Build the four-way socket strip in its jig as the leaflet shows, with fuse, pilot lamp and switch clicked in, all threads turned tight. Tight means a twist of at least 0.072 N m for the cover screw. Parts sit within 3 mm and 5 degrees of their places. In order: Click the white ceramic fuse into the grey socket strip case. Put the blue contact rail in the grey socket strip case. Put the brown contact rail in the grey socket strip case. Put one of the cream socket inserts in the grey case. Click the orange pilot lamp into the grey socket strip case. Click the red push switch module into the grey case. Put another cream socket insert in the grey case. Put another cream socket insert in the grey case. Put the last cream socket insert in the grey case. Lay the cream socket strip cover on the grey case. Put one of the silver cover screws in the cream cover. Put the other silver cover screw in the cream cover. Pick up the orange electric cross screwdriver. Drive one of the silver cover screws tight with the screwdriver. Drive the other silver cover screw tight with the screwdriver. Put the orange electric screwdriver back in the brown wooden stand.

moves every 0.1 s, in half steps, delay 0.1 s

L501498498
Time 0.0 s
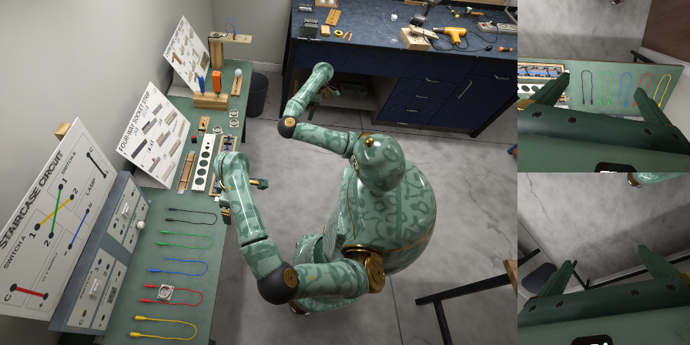C556 R580718490500600500472500404110e542686432 L492687345500600500473500404110e519649280

R503498500
R506494499501500498500
R512486501502498497500 L502500501
R518478503505496494500e501502506
R525470503506496492500e503506510
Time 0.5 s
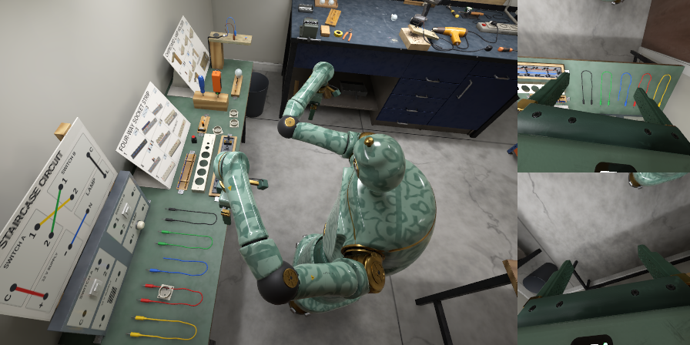C556 R581717491501600501473501404110e542685432 L492687345500600500473500404110e519649280

R529464501507496490500e503504510
R536456499510494487500e503502510
R540448497512494484500e505506514
R542440494512494481500e506504515
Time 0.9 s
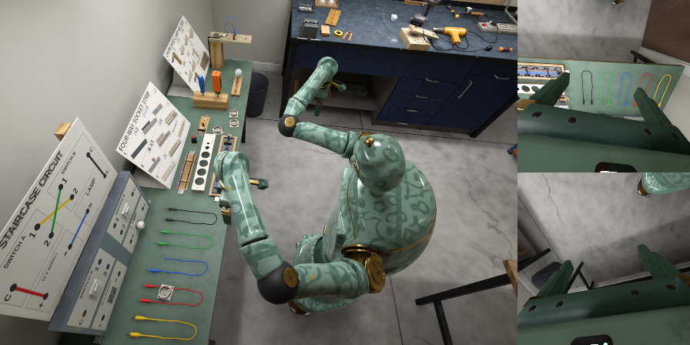C556 R587709491509599507477509403110e543686435 L492687345500600500473500404110e519649280

R546434489511494478500e507504518
R549428481511494476500e507504518
R546422475512494474500e507504518
R543418465512494474500e507504520
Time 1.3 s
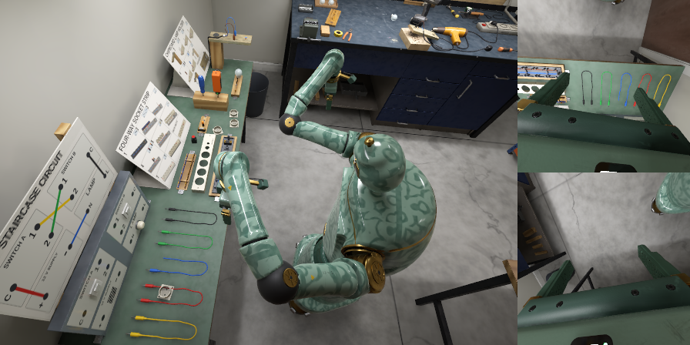C556 R597694488524596517484521403110e544687438 L492687345500600500473500404110e519649280

R542418454511496471500e509508522
R535418443511498468500e511510523
R529420434509498467500e509510522
R522426424508500466500e510510520
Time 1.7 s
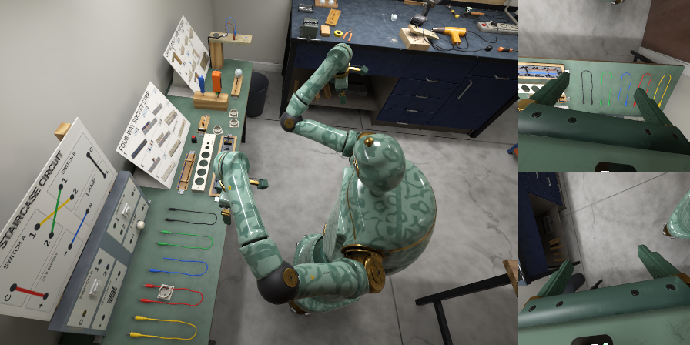C556 R605676478543586527494533406110e546688442 L492687345500600500473500404110e519649280

R512434417508502466500e512512521
R504444408508502466500e512514524
R494456404505504466500e512516524
R486468402505506466500e515516524
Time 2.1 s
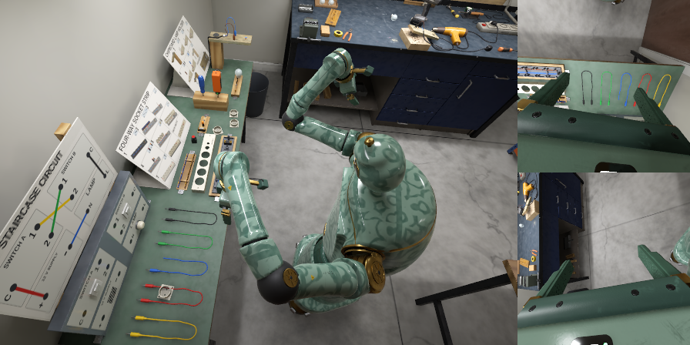C556 R608661460563570533504540408110e548690447 L492687345500600500473500404110e519649280

R480482400505506466500e517518525
R474498401507506468500e517518525
R469512407508508469500e517516525
R466518418509510472500e518510526
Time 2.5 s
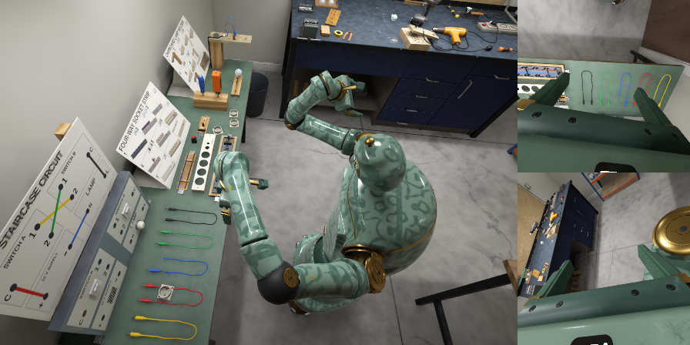C556 R603657438580549534512543410110e551694452 L492687345500600500473500404110e519649280

R469520427513512472500e520498530
R473518435519516474500e523484532
R472514444526520479500e525470533
R469508452529524481500e526458532
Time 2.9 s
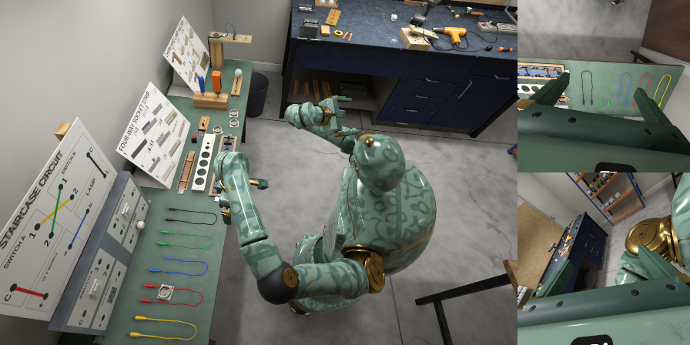C556 R595661422591526531515550415110e556694458 L492687345500600500473500404110e519649280

R468506459530528483500e531452535
R468508466532532484500e537450537
R466512475531534485500e539452534
R466514485528534486500e542456534
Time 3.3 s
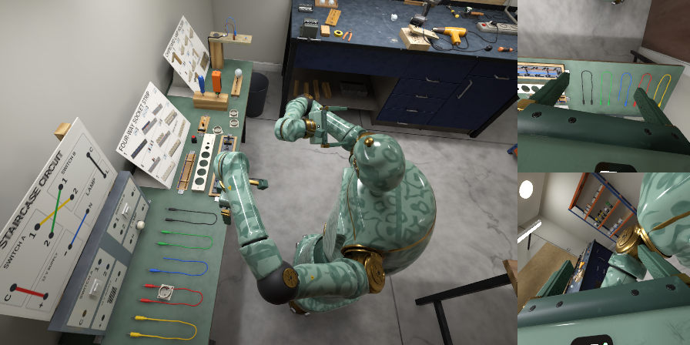C556 R588663413599506516508567426110e562684465 L492687345500600500473500404110e519649280

R465518494525536486500e543456529
R466520502521536488500e544462528
R468522509518534489500e542468524
R472524514517532490500e544476525
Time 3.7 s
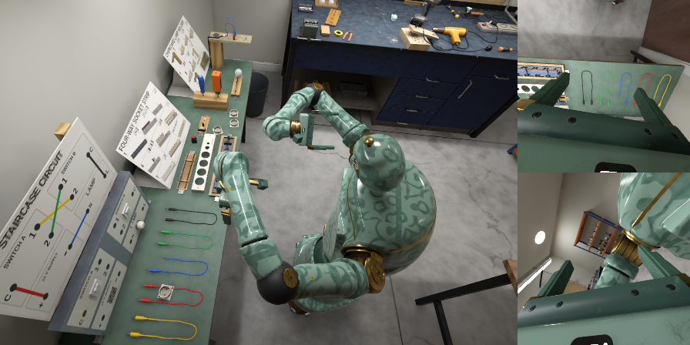C556 R580667411599494489498580440110e571675472 L491687345500600500473500404110e519649280

R476522519514532491500e540480520
R478522523513530490500e541482518 Le500500500
R482522524512528491500e537482517
R485522526509526494500e539488514
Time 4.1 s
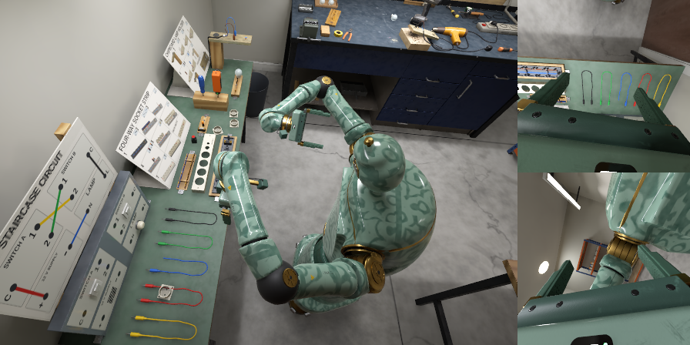C556 R573672415592488464492587451110e581670476 L492686345500600500473500404110e519649280

R488518526508522493500e533490512
R492516524506520495500e526494509
R493516522505518496500e524494508
R494514521505516496500
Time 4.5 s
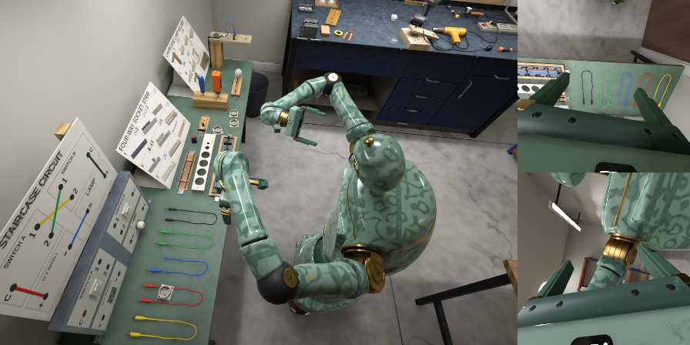C556 R570677421583485446489590458110e588668480 L492687345500600500473500404110e519649280

R495512516502512497500
R499508512502508497500e512500504
R501506508502506497500e510496503
R501502506500504500500e504498501
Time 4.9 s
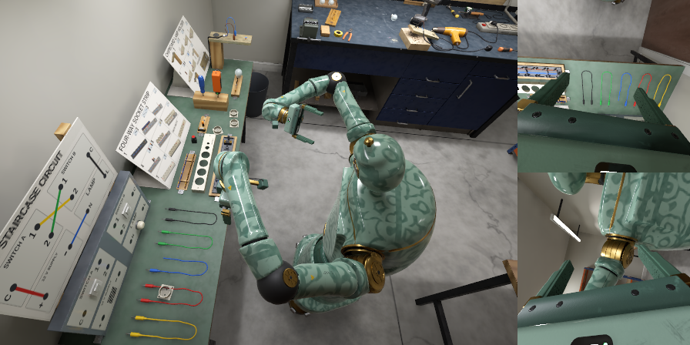C556 R569680425577484438487591461110e592668481 L492687345500600500473500404110e519649280

Re503496500
hold
hold
hold
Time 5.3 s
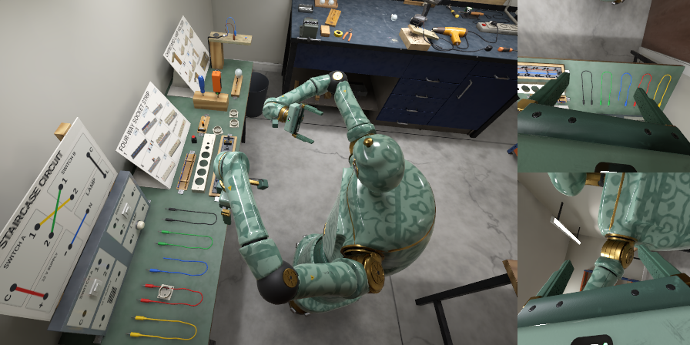C556 R569680426576484436487591461110e593668481 L491687345501600500473500404110e519649280

hold
hold
R486514499513512502500e504496501 L498518513500488500491
R468532499527522507500e509494502 L495538531500474500478
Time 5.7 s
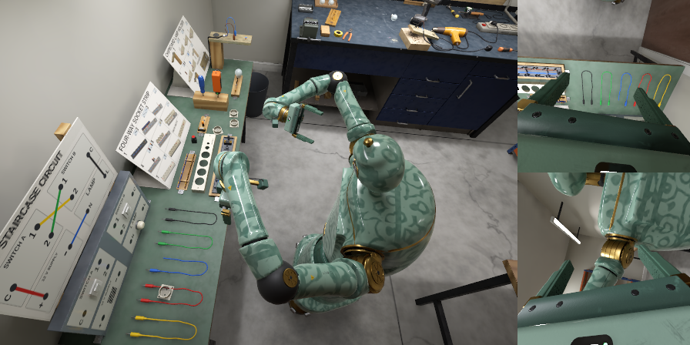C556 R569680426576484437487591461110e593667481 L492687345500600500473500404110e519649280

R456544502539530511500e510498503 L494554545500454500500
R445552504548538513500e517508508 L491566553500436500486
R439556505549542514500e522516511 L489568554500430503500
R439556505549542514500e522518511 L491568556500428503486
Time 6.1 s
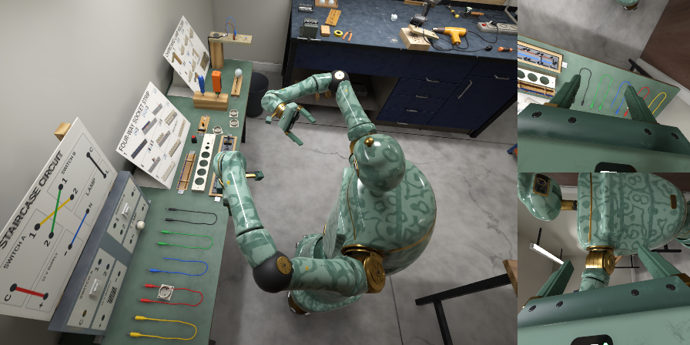C556 R560689426560509421475596492110e596668482 L490698354501600500507500400074e516651287

R438556506549542514500e523514509 L493568557502426501500
R438556509551542515500e520508507 L490570557502426501490
R439556512551542515500e519498504 L488570556502428501500
R438554513551542515500 L491568556502428501500
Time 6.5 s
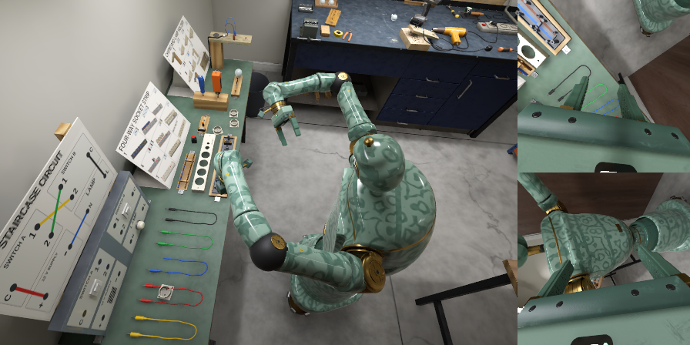C556 R546702428531546417470588537110e599670484 L487714367501600499559499419051e515654300

R438554516551542515500e512494501 L491568556502428501500
R440554517551542515500e509498502 L491564553500434503500
R438554519551542515500 L493552542500452503500
R440550520551540515500 L495538531502472501500
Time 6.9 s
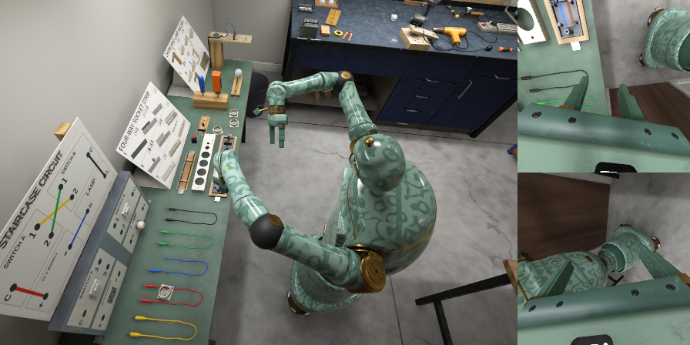C556 R532715431500576435481564575110e601669484 L485729379501600499592499461050e515660315

R443548520551540515500 L496520515502488501500
R443546520552540517500e465480484
R444544521552540517500e451482479
R446542522548538516500e440486473 L500496500502500501500
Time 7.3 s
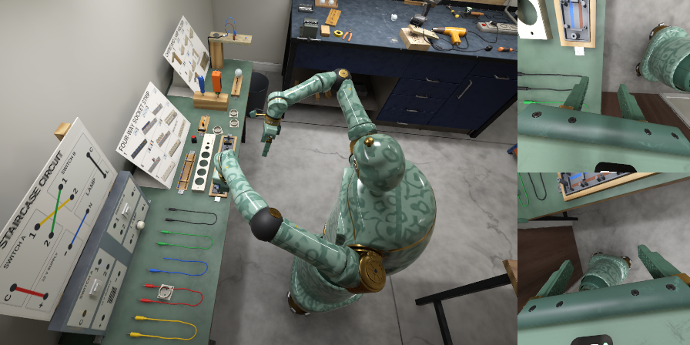C556 R518726436477593472503529596110e595665481 L484735383500600499596499473050e516664320

R457532518539532514500e443492473
R470522510530522510500e453492475
R485510506516512505500e473490483
hold
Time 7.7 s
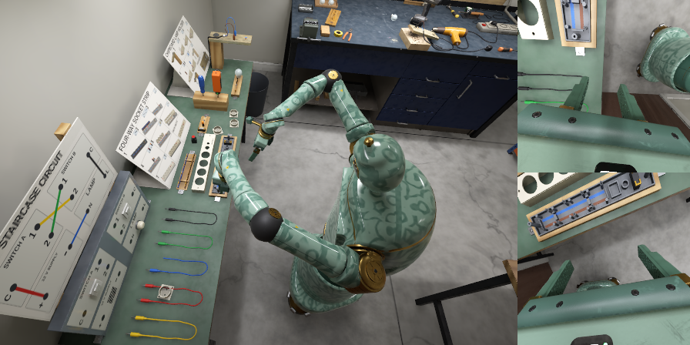C556 R508734440466594507525502597110e584662475 L484735383500600500596500473050e516664319

L503500500
hold
hold
hold
R503500500
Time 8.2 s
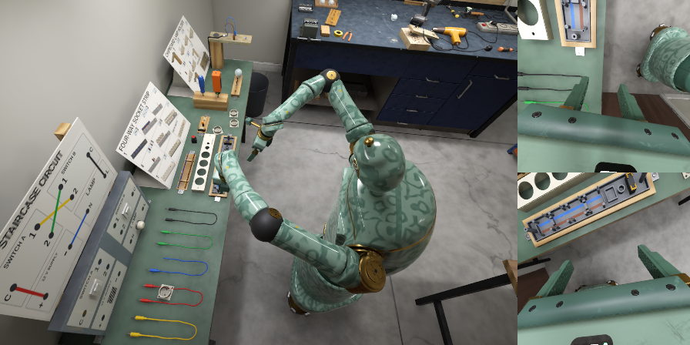C556 R508734440466593510527500596110e583662475 L484735383500600500596500473050e516664319

R504500498
hold
hold
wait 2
B501499501
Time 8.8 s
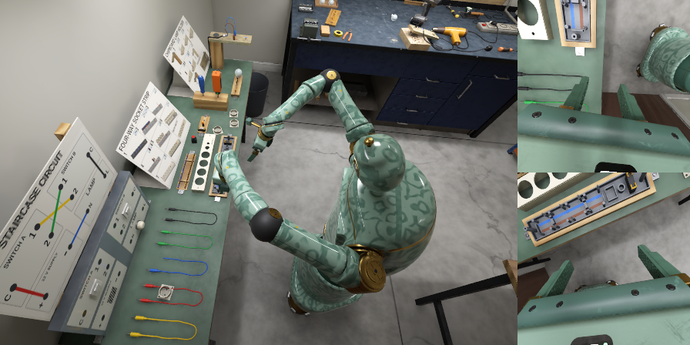C556 R508734440466593510527500596110e583662475 L484735383500600500596500473050e516664319

B503497501
B505495501
B507493502
B508492503
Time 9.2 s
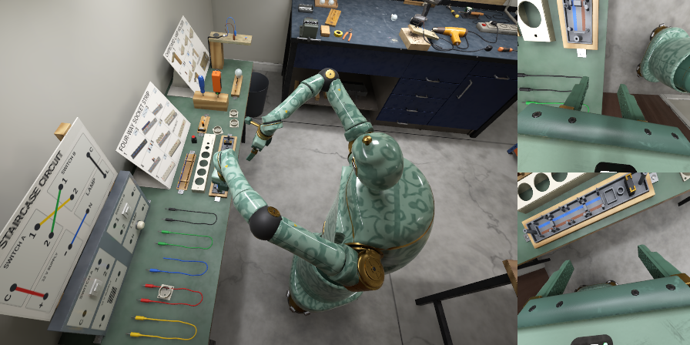C556 R507734442466593510527500596110e582662476 L483735385500600500596500474050e515664320

B509491504
B511489504
B512488505
B513487505
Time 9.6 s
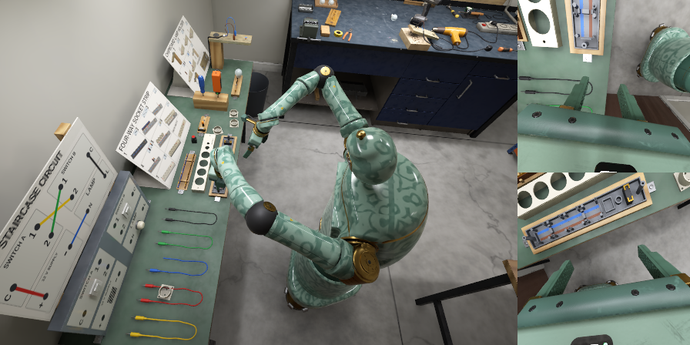C556 R502734445466593509525500597110e577662481 L480735388500600500597500475050e512664324

B515485505
B516484506
B517483507
B518482507
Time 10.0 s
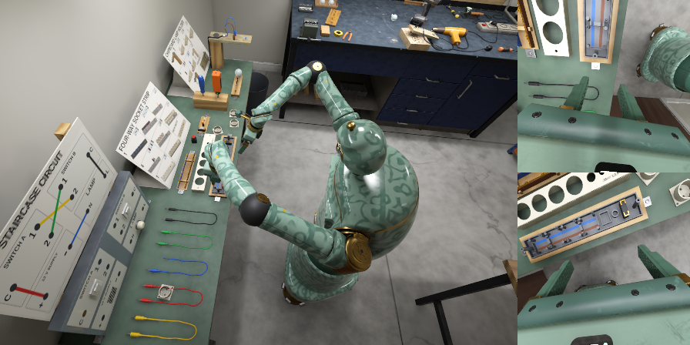C556 R496734452465593509524500597110e570662488 L474735394500600500597500476050e508664330

B519481507
B520481507
B521480507
B521479508
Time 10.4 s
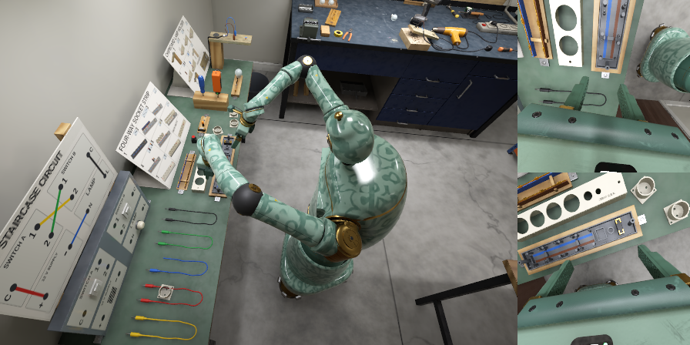C556 R487734459465593508521500598110e561662497 L467735401500600500598500479050e502664338

B521479508
B522478508
B523478508
B522478508
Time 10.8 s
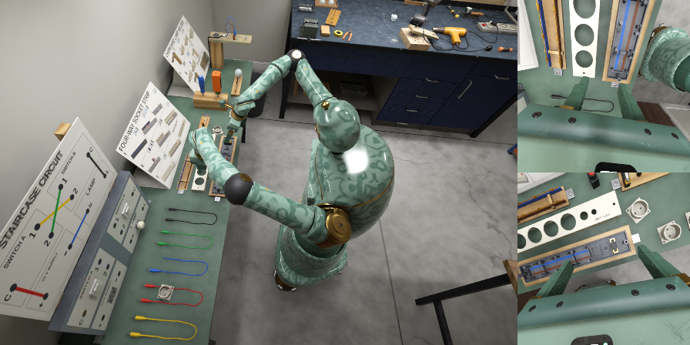C556 R478734468465593507519500598110e551662507 L459735409500600500598500481050e496664347

B522478508
B522479508
B522479508
B522479508
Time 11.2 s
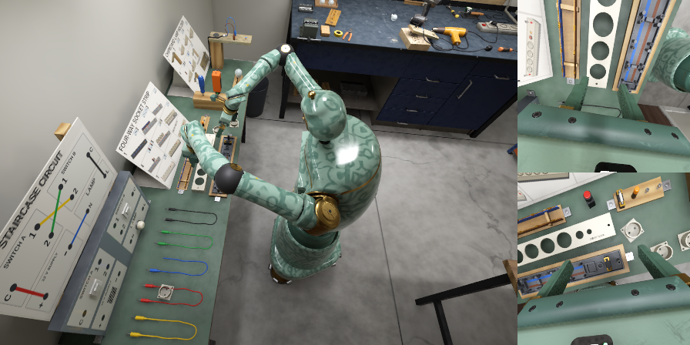C556 R468734476465593506517500599110e540662517 L450735417500600500599500484050e489664355

B521479508
B520479508
B519480507
B519482507
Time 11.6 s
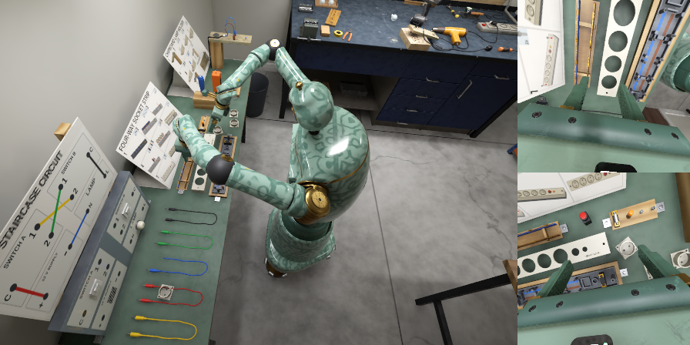C556 R458734483465593505514500599110e529662526 L442735424500600500599500486050e482664364

B518483507
B517483506
B516484506
L502498501 B514486505
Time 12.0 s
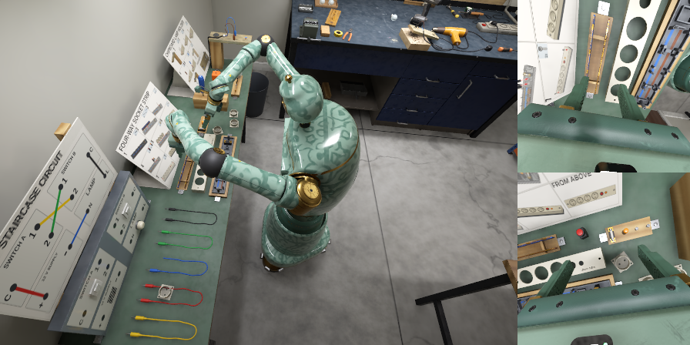C556 R450734489465593505512500599110e519662534 L435735430500600500599500488050e476664370

B513487505
B512488505
B511489504
B509491503
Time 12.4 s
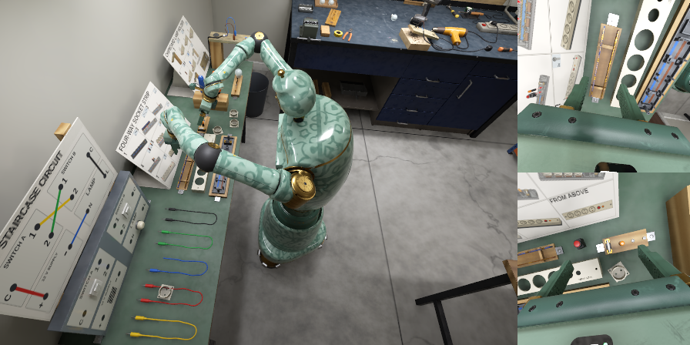C556 R443734494465593504511500599110e512662540 L429735434500600500599500490050e471664375

B507493502
B506494502
B505496502
B503497501
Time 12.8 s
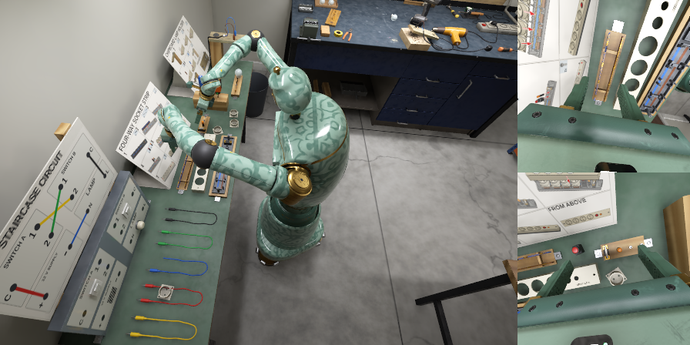C556 R440734496465593504510500600110e508662543 L427735436500600500600500490050e468664378

hold
hold
hold
hold
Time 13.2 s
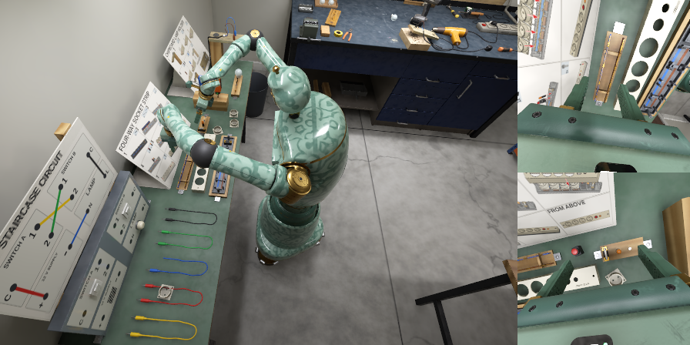C556 R440734497465593504510500600110e507662544 L426735437500600500600500490050e468664379

hold
hold
R501518498500500500460 L503520500500500500486
R501540498500500500460 L500544500500500500466
R498558499500500500460 L500562500
